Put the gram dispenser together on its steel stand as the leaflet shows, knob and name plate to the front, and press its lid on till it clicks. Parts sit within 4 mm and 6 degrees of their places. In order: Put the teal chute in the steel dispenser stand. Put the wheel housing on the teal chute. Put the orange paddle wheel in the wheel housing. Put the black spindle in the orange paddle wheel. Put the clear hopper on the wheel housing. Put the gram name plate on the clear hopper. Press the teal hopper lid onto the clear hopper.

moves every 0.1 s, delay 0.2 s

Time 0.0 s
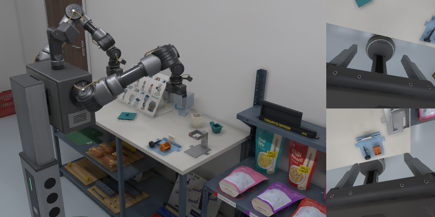C524 R514690693500600500567500426110e499606635 L425687753500600500567500426110e373579764

hold
B500500497
B501500491
B502500481
B504500472
R501500498 B505500462
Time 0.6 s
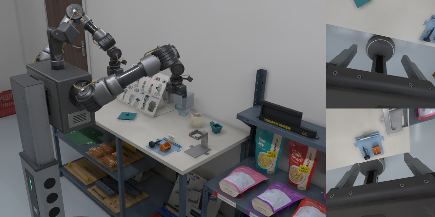C524 R515690690500600500566500425110e499606633 L427687752500600500566500425110e374579764

L502500499 B505500454
R501500498 B506500447
B507500440
B508499433
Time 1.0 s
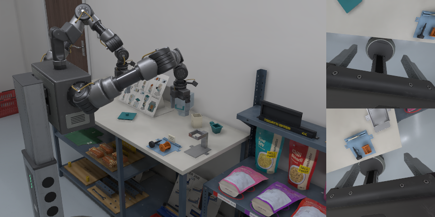C524 R519690673500600500556500417110e497606619 L440687744500600500556500417110e387579763

L500500499 B509499428
B509499425
R500500499 B509499422
R499500499 B509499420
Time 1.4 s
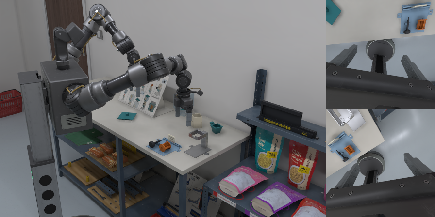C524 R522690641500600500538500408110e489606595 L458687728500600500538500407110e409579757

L499499499 B510499419
B510499419
B509499421
B509499423
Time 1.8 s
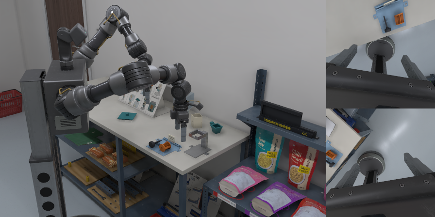C524 R516690605500600500515500401110e473606568 L475687704500600500514500401110e435579745

B509499427
B508499432
B507499438
B507499444
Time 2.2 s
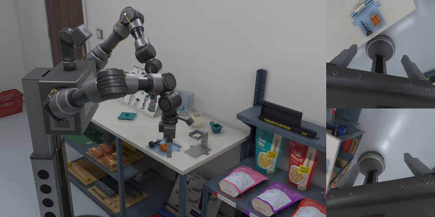C524 R502691573500600500492500400110e452606546 L486687679500600500491500400110e456579727

B506499451
L500500501 B505500459
R500499502 L500500502 B503500467
B502500476
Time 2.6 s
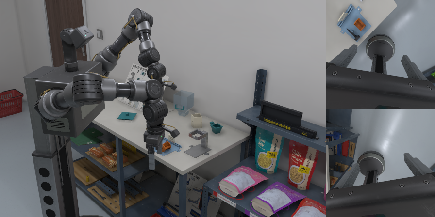C524 R489691552500600500475500403110e434606534 L490687660500600500475500403110e469579711

R500499502 B502500485
R501500502 L500500502 B502500492
B508500487
B520499471
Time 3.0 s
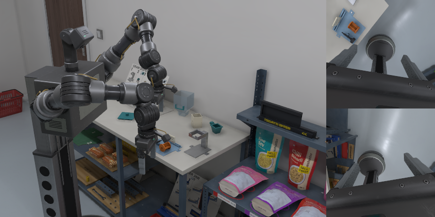C524 R482690546500600500469500405110e425606530 L490686652500600500469500405110e473579704

R501501497 B531499456
L503501494 B534498453
B530499458
B521499472
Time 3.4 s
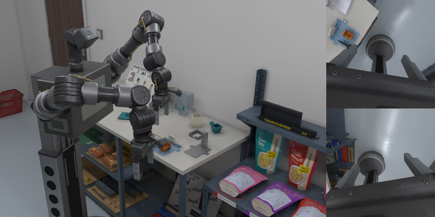C524 R479690533500600500460500408110e421606523 L497686639500600500460500408110e484579693

hold
R497494508 L496498508
hold
hold
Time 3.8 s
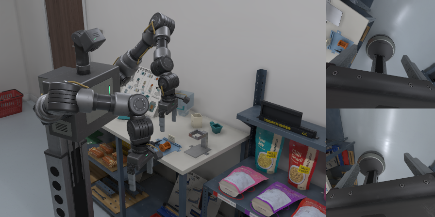C524 R478691522500600501454501411110e417606516 L503687626500600501454500411110e495579680

hold
hold
hold
hold
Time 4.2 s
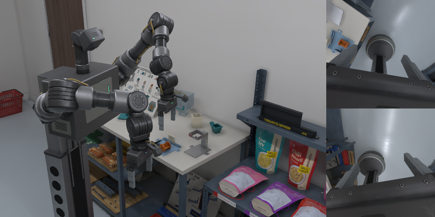C524 R477691523500600500454500411110e417606517 L503687627500600500454500411110e494579680

hold
hold
L504503505500497500460e508504507
L508506512500492500460e518510516
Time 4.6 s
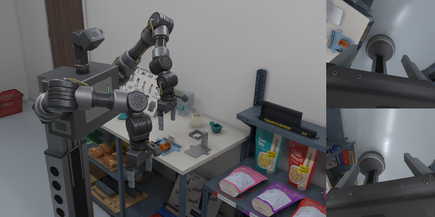C524 R477690524500600500454500411110e417606517 L502687628500600500454500411110e494579680

L514511526500486500460e530519528
L519515538500480500460e538528540
L523518545500476500467e539532547
L525519547500475500500e533533549
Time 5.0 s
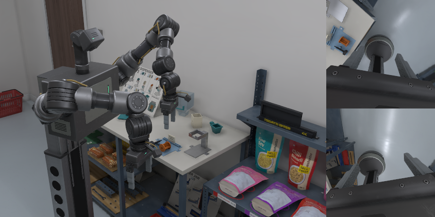C524 R477690523500600500454500411110e417606517 L508691637500600500471500404063e506586691

L525519548500474500500e526533549
L524519547501474500500e521534550
L524519547501475500500e518538550
L525519547500475500500e511535549
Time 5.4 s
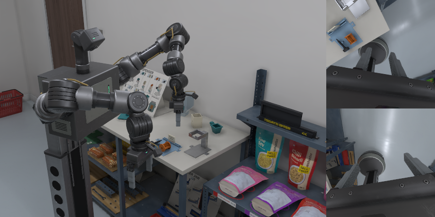C524 R477690523500600500454500411110e417606517 L517698654500600500504500400044e516597707

L526519548500474499500
L525519547501474499500
L524518546501474500500
L524519546500474500500
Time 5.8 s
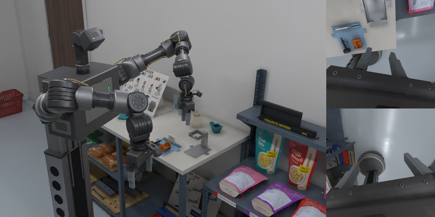C524 R477690523500600500454500411110e417606517 L528706674500600500540500408044e521611728

L525519547500474500500
L525519548500475499500
L525519547501475499500
L525519547501474500500
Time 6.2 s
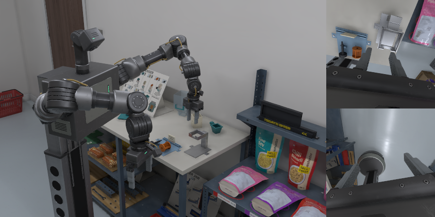C524 R477690523500600500454500411110e417606517 L539714693499600500571500429044e519620744

L525519546500474500500
L525519546500475499500
L525519547501475499500
L525519547501474499500e494522515
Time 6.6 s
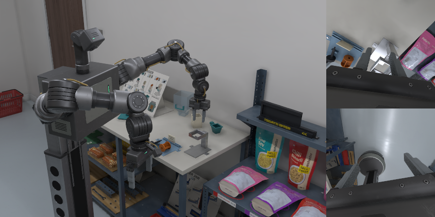C524 R477690523500600500454500411110e417606517 L549722713499600500592501460044e515629756

L525519547500474499500e496522511
L525518547500474500500
L526518546500474499500
L526518546501474499500e504519498
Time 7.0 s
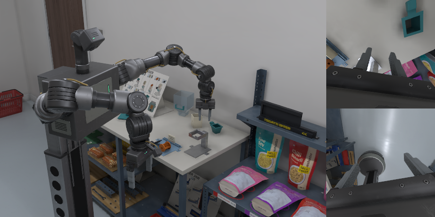C524 R477690523500600500454500411110e417606517 L560730732499600500600501497044e513638763

L525518544501476499500e507518493
L522517540500478499500e508517490
L518512530500483499500e509515490
L512507518500489499500
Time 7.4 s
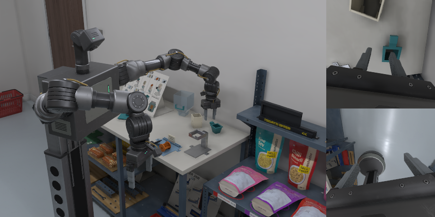C524 R477690523500600500454500411110e417606517 L570738752499600500594501533044e514645762

L506503508
hold
hold
hold
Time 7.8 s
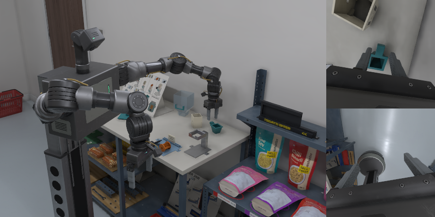C524 R477690523500600500454500411110e417606517 L574741759500600500589500546044e517649758

hold
hold
L500502499
L500506499
L500512500
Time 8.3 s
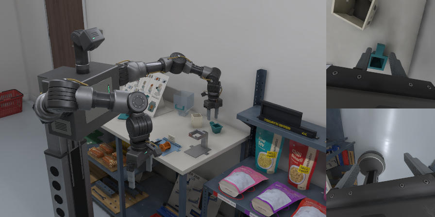C524 R477690523500600500454500411110e417606517 L575741759500600500589500545044e517649758

L500517500
L500520500
L499519501
L499514500500499501500
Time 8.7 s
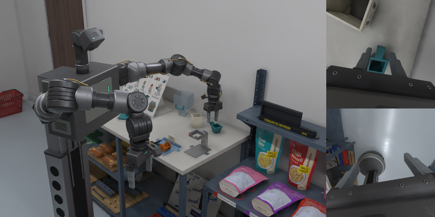C524 R477690523500600500454500411110e417606517 L575746758500600500589500545044e517652757

L500509500
L500504500
hold
hold
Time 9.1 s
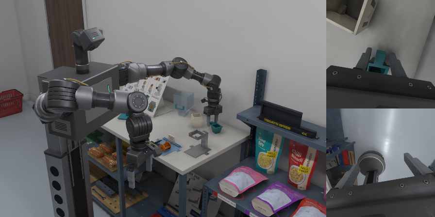C524 R477690523500600500454500411110e417606517 L575752759499600500589501546044e519655755

hold
L500500500500500499460
L500500499500500500460
L500500500500500500460
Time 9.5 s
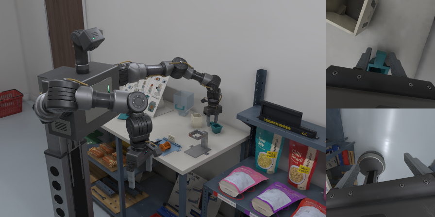C524 R477690523500600500454500411110e417606517 L574752759500600500589500546044e518655755

hold
L500500500500500500471
hold
hold
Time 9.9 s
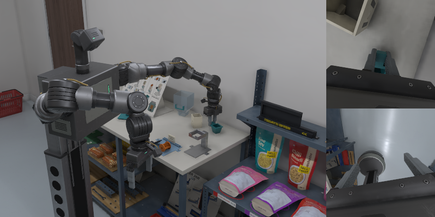C524 R477690523500600500454500411110e417606517 L574752759500600500589500546021e518655755

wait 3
L499492500
L498484498500499500500
L495473490500494500500
L490466480500487500500
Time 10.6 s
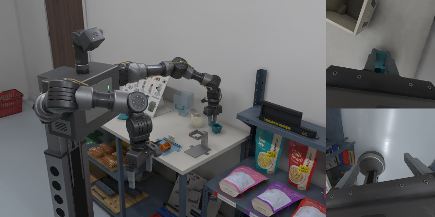C524 R477690523500600500454500411110e417606517 L574751759499600500589501546021e518655755

L485464469500480500500
L481467461500474500500
L479470456500471501500e493485508
L479471455500470501500e497481502
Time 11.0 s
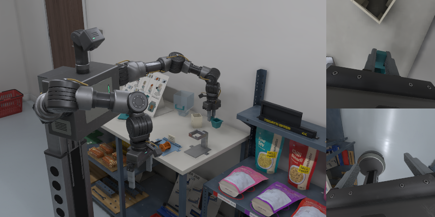C524 R477690523500600500454500411110e417606517 L570737749500600500577500564021e513647763

L479471455500471501500e501479496
L478471455499471501500e502478494
L477472454499470501500e504477490
L477475454500469501500e506477486
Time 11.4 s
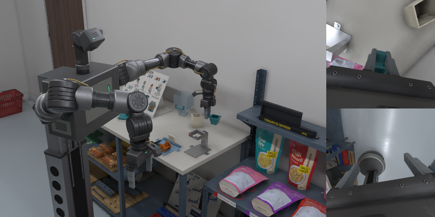C524 R477690523500600500454500411110e417606517 L562726733500600501548499587021e512641763

L478481453500469501500e509479481
L478488454499470501500e509481480
L481494460499474501500
L483498467500478500500
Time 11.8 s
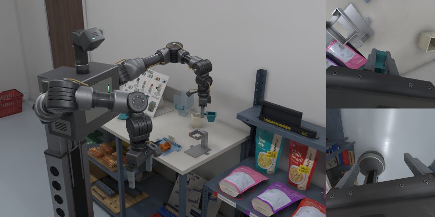C524 R477690523500600500454500411110e417606517 L553716714500600500507500600021e514632758

L483503465500476500500
L480506458499472500500
L479510454499470501500
L479512456500472501500
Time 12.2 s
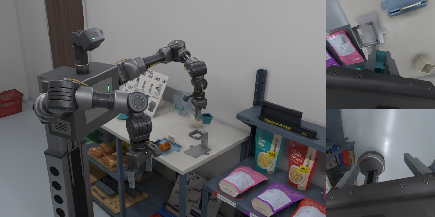C524 R477690523500600500454500411110e417606517 L545715699500600500471500596021e518629750

L484511467500478500500e512501473
L490507480499486500500
L495503492499493500500
L498501499
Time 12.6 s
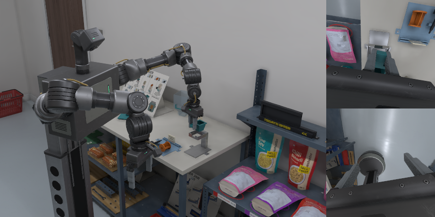C524 R477691523500600500454500411110e417606517 L537719682500600500437500578021e525629738

hold
hold
hold
L500503499
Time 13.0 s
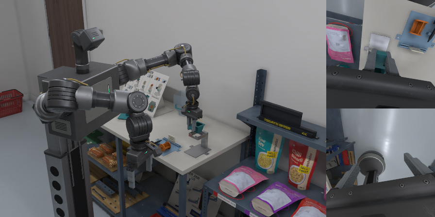C524 R477690523500600500454500411110e417606517 L535720680500600499432500574021e525630736

L500507500
L500512500
L500516500
L500519500
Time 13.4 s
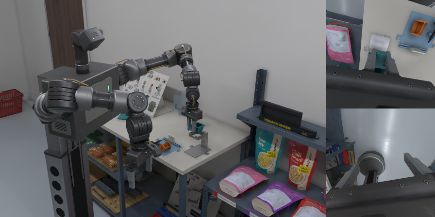C524 R477690523500600500454500411110e417606517 L535722680500600500432500574021e526631736

L500521500
L500521500
L500520500
L500515500
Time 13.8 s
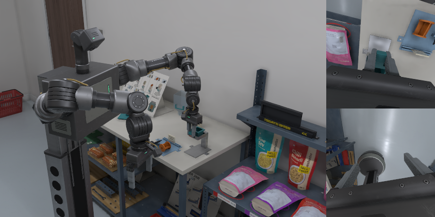C524 R477690523500600500454500411110e417606517 L535729680500600500432500574021e527635734

L500509500
L499504500
L500501500
hold
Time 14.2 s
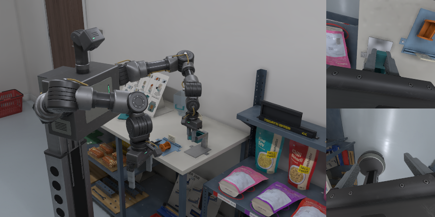C524 R477690523500600500454500411110e417606517 L535736680500600500432500574021e528640734

hold
L500500500500500500519
hold
hold
hold
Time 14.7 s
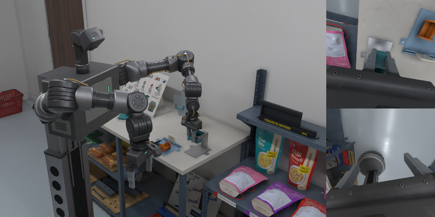C524 R477690523500600500454500411110e417606517 L535736680500600500432500574021e528640733

hold
hold
L500497500
L500491500
L500480500e497485502
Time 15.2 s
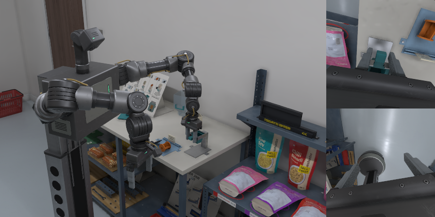C524 R477690523500600500454500411110e417606517 L535736680500600500432500574040e528640733

L499469500e495477504
L499467500e495480504
L499475500e496485504
L500486500e498492501
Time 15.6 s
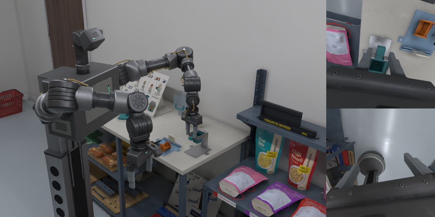C524 R477690523500600500454500411110e417606517 L535727680500600499432501574040e527634734

hold
hold
L500500500
hold
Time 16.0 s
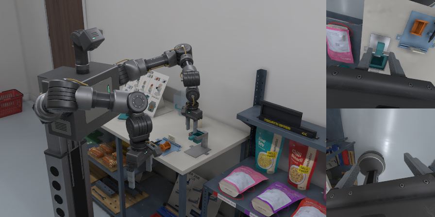C524 R477690523500600500454500411110e417606517 L535721680500600500432500574040e525630735

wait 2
B500500504
B500500515
B500500531
R501499502 B500500546
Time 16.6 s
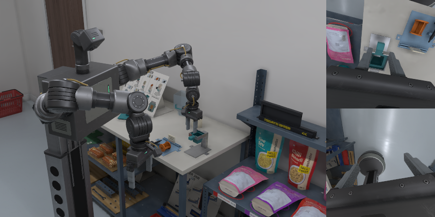C524 R477690523500600500454500411110e418606517 L535721680500600500432500574040e525630736

R502499503 L500501503 B500500557
R502499503 B500500566
L499500502 B500500569
B501500569
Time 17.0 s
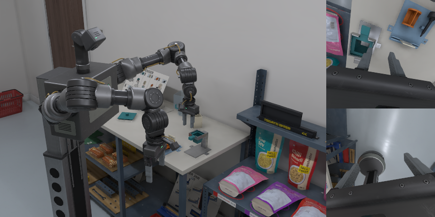C524 R494690535500600500466500406110e435606522 L531721698500600500423500564040e514630752

B501500564
B501500555
B501500544
R499500499 B501500529
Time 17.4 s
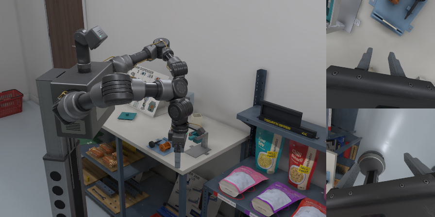C524 R516690559500600500485500401110e462606533 L519721726500600500412500548040e492630775

R499500498 L501499498 B501500514
R499500497 L501499497
hold
hold
